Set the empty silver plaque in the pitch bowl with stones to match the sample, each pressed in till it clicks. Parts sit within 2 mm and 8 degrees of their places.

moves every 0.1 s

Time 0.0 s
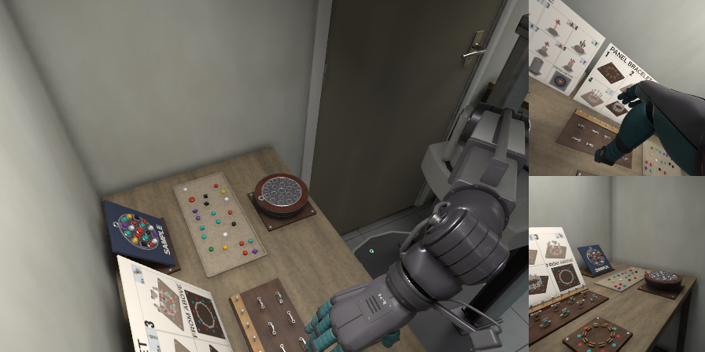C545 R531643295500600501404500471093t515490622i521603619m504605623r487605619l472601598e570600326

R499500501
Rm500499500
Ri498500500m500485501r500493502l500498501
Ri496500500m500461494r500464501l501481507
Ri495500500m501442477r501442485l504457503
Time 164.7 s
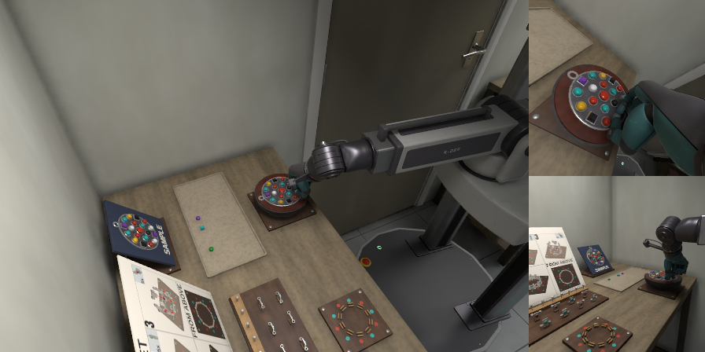C545 R524698427501600496463504593000t518537603i519558602m507533576r492529569l483530561e560646412

R499495500
hold
Ri501495497r499501498
Ri501495496
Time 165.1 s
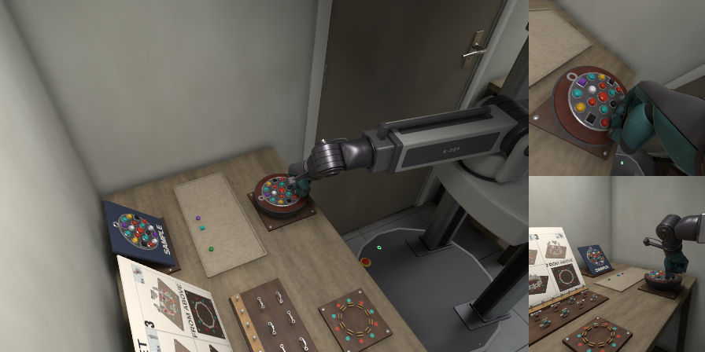C545 R523697427502600495463505593000t518539602i519556603m507533576r492529569l483530561e560645412

Rt500501501i500497499l500501500
R499501500t500492510i498507510m500501502r500500501l500500502
Rt501470519i495531519m500501503r500501503l500501505
R499498500t498455517i494548516m500503510r500502505
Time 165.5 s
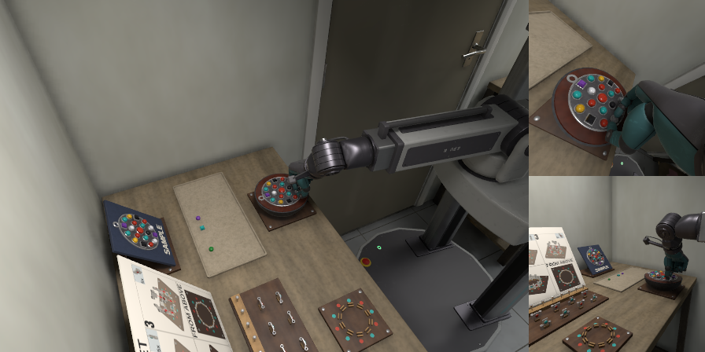C545 R523695427501600495463505593004t518525616i519554610m507534578r492530571l482531564e560644412

R500497500t495460509i495550511r499502505
R499492501t500473501i498556503m500502507l500501502
R498482501t501490499i500542495r500500502l500501502
R496469499t502497500i501547488r500500502l500501502
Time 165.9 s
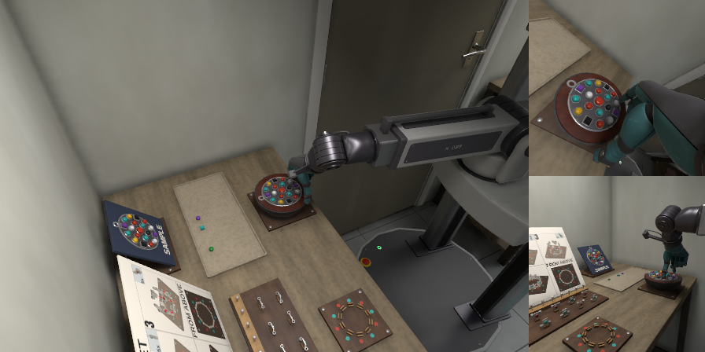C545 R523688427502600495463505593067t517489622i516606618m507536587r491532576l482532567e560640411

R495461490i500510496l500501502
R493460479t498501500i499495502r500500502l500500504
R491464473i499489505
R490474472
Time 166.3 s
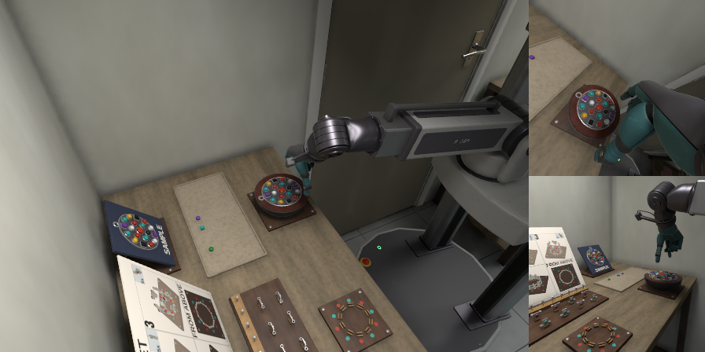C545 R521672418502600496463505593066t515490622i516605618m507536587r491532579l482532570e557626405

R490484474
R493493481
R495500488
hold
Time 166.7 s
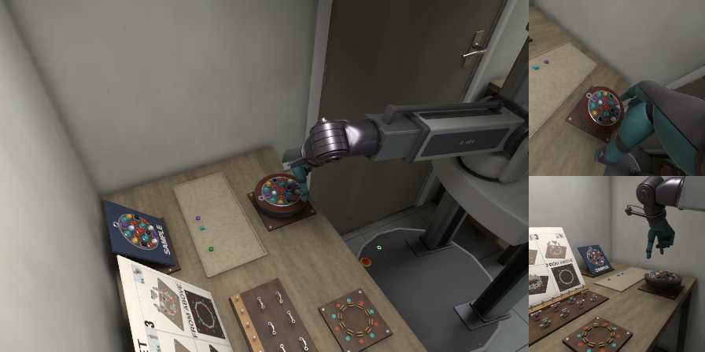C545 R518670410502600496463505593065t515490622i516604618m507536587r491532579l482532570e554623398

hold
hold
R499500500
hold
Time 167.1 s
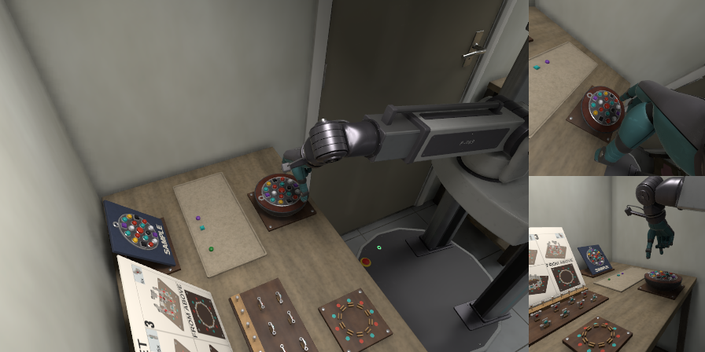C545 R518670410502600495463505593065t515490622i516604618m507536587r491532579l482532570e554623397

hold
hold
hold
hold
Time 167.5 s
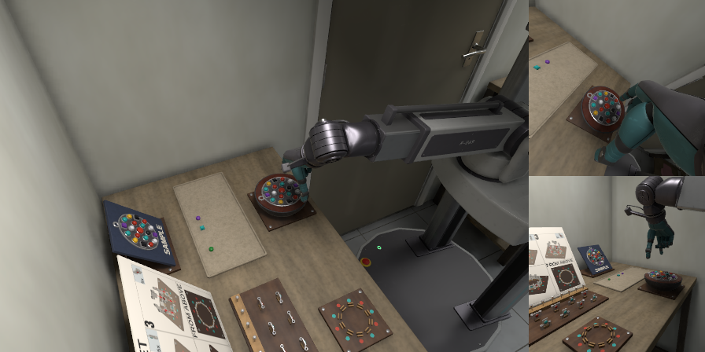C545 R518670410502600495463505593065t515490622i516604618m507536587r491532579l482532570e554623397

done
